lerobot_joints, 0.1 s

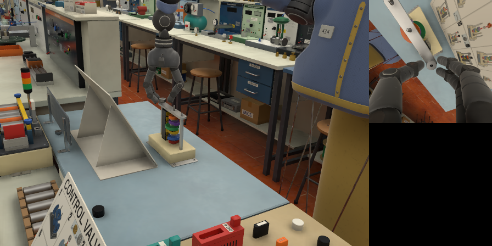R joints 122 46 -128 119 -67 12 -166, 664 -290 186, 0 0 -100, 82 -58 0, 29, tips 0 -26 176, 15 25 178, -15 25 178. Torso joints 698. Base. Camera 1208 801 567, -47 -80 -37, -87 49 3
{"j1.pos": 121.7, "j2.pos": 45.7, "j3.pos": -128.3, "j4.pos": 119.4, "j5.pos": -67.3, "j6.pos": 11.7, "j7.pos": -166.1, "grip.pos": 19, "thumb_x.pos": 0.0, "thumb_y.pos": -26.1, "thumb_z.pos": 176.2, "index_x.pos": 15.2, "index_y.pos": 24.9, "index_z.pos": 178.2, "middle_x.pos": -15.2, "middle_y.pos": 25.1, "middle_z.pos": 177.9, "t1.pos": 697.6, "forward.pos": 0.0, "left.pos": 0.0, "turn_left.pos": 0.0}

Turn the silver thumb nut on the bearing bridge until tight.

{"j1.pos": 121.7, "j2.pos": 45.8, "j3.pos": -128.3, "j4.pos": 119.3, "j5.pos": -67.3, "j6.pos": 11.7, "j7.pos": -165.8, "grip.pos": 15, "thumb_x.pos": 0.0, "thumb_y.pos": -22.1, "thumb_z.pos": 176.2, "index_x.pos": 15.2, "index_y.pos": 19.9, "index_z.pos": 178.2, "middle_x.pos": -15.2, "middle_y.pos": 20.1, "middle_z.pos": 177.9, "t1.pos": 697.6, "forward.pos": 0.0, "left.pos": 0.1, "turn_left.pos": 0.0}
